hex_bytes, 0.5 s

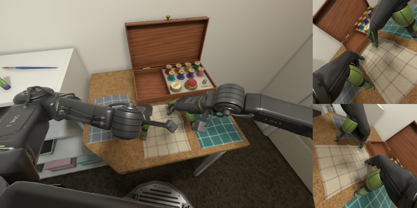R 97 460 284, 0 100 1, -76 -1 65, 96, tips 15 -12 123, 21 103 125, 4 106 125, -13 107 122, -27 101 104. L -37 463 262, 0 100 1, -14 1 -99, 60, tips 15 4 125, 19 -100 126, 5 -42 78, -10 -39 64, -22 -40 58. Base. Head 9 52. Camera 515, 0 79 62, 100 0 0

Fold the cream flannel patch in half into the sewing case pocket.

7F68048268008008003987FF8D380D7FE7568107FF7637F67FB76F80880872A8578017F58258008008008007F374280F7D98EA80E8008008008007F4807809811817800800800800800
